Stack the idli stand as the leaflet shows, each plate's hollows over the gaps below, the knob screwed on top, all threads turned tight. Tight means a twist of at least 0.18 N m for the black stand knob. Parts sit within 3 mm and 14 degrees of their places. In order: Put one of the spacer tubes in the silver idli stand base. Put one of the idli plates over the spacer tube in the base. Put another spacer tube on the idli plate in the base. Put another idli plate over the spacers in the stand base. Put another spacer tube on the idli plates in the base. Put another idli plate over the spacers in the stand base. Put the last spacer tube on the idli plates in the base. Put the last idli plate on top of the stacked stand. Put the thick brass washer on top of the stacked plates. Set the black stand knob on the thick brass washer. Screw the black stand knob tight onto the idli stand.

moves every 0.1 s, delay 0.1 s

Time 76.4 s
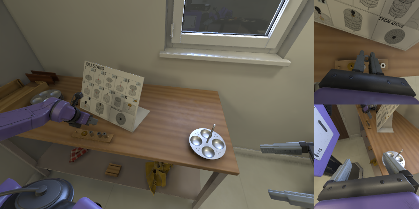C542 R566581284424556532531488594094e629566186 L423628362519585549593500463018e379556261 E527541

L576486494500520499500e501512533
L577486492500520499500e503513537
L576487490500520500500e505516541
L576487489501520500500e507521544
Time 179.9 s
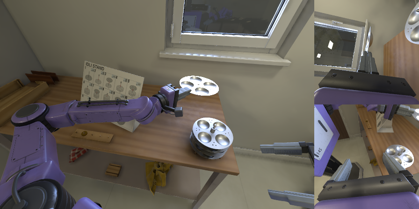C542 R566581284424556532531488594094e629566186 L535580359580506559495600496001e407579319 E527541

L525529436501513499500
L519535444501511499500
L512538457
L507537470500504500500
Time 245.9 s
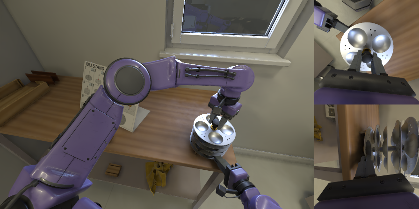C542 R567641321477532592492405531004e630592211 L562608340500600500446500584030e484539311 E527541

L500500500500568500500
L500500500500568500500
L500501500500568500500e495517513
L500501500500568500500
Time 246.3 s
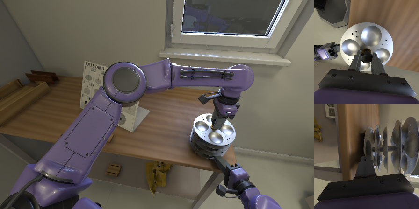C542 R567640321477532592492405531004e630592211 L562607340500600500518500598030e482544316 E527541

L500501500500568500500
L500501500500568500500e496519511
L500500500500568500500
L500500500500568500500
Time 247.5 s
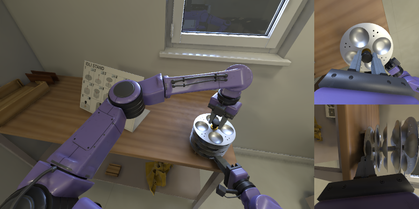C542 R567640321477532592492405531004e630592211 L562607340500600500565500424030e480561324 E527541

hold
hold
hold
hold
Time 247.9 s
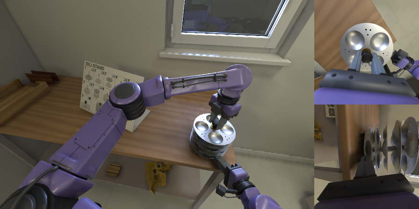C542 R567640321478532592493405531004e630592212 L562607340500600500546500411030e480562324 E527541

R500500500499500500511 L499500500500502500516
hold
hold
hold
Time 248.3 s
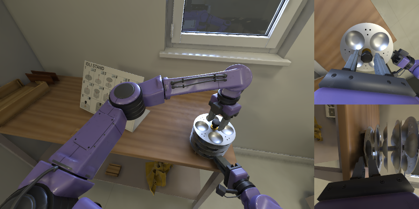C542 R567640321478532592493405532015e630592212 L562607340500600500545500411046e480562324 E527541

R501500496 L500494500
R503500488 L500482499
R505497480500500500504 L495468496500500500514e498485498
R505491473 L486456489e488478500
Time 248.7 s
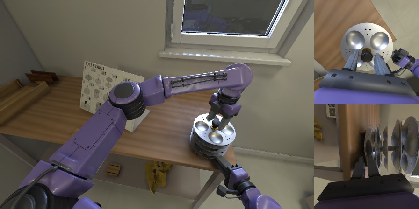C542 R567640320478533592493406532015e630591210 L562606340500600500544500410046e480561324 E527541

R506482470500500500508 L479455485500500500517e481476502
R506473469 L476461484
R506469472500500499503 L480473487
R505471477 L487486491
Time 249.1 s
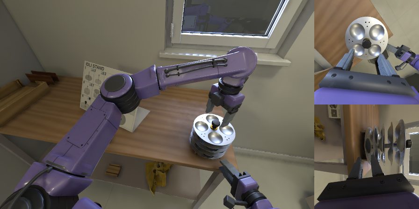C542 R569636311478533592492406532027e631588200 L557593336501600500544500410070e475555324 E527541

R504479484 L494494496
hold
hold
hold
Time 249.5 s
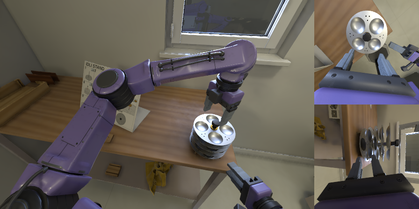C542 R571629305478533592492406532030e630584191 L554589334500600500544500410070e472552324 E527541

R500499500 L500500500
hold
hold
hold
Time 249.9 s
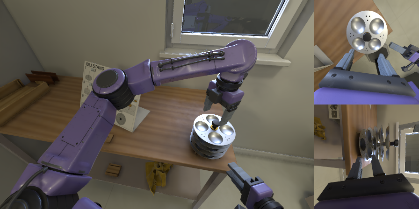C542 R571628305478533592492406532030e630583190 L554589334500600500544500410070e472552324 E527541

hold
hold
hold
hold
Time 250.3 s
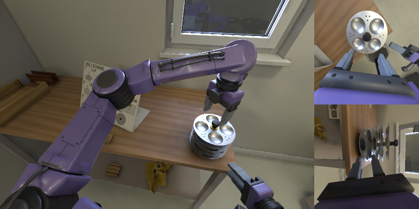C542 R571628305478533592492406532030e630583190 L554589334500600500544500410070e472552324 E527541

done
